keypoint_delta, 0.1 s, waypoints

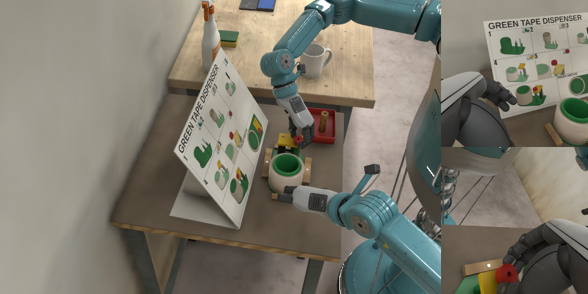R 191 886 871, 0 100 1, 49 1 -87, 20, tips 14 28 124, 25 63 125, 7 63 125. L 176 812 614, 12 79 60, 98 0 -20, 84, tips 15 3 124, 21 -96 125, 4 -96 125. Base. Camera 989, -2 72 69, 100 3 0

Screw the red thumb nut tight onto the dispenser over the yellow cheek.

R501499501525501488477500508t504519494i498491497m499490496 L500500500496500501505500499t500501500i500500500m500500500 B500500500
